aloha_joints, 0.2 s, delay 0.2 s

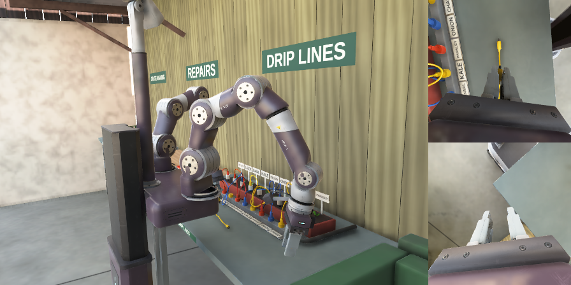R joints 60 15 40 97 -1 41 -29, 205 -449 181, -12 19 -97, 52 85 10, 32. L joints 16 22 39 117 75 24 -22, 318 171 124, 4 -39 -92, -92 34 -18, 11. Torso joints 801. Base. Camera -368 -1096 636, 46 87 -17, 88 -48 -4
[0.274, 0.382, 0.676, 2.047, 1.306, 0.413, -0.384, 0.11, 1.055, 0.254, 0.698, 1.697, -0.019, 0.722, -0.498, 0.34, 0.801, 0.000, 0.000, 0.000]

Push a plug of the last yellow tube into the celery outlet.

[0.330, 0.282, 0.631, 2.076, 1.177, 0.202, -0.442, 0.00, 1.054, 0.254, 0.698, 1.698, -0.018, 0.722, -0.499, 0.34, 0.801, 0.000, 0.000, 0.000]
